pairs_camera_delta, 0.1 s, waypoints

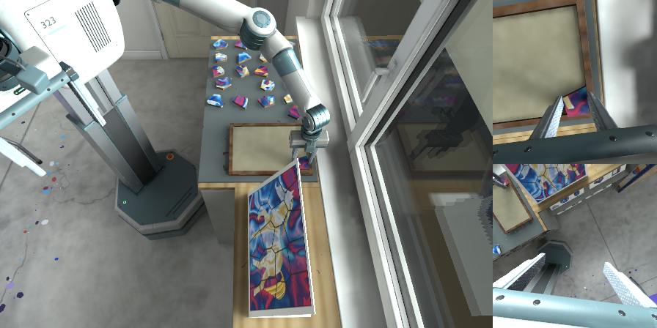R -335 -41 534, 0 49 87, -58 71 -40, 128. L 218 -17 1118, 0 50 87, 100 -1 1, 52. Base. Camera 1004, 0 -50 -87

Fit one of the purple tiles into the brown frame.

R: position x=+0 y=+1 z=+0 rotation rx=-0.1 ry=+0.0 rz=+0.0 | L: position x=+0 y=+1 z=+3 rotation rx=+0.5 ry=+0.3 rz=+0.4 grip=-10 | base forward=+0 left=+1 turn_left=+0.0
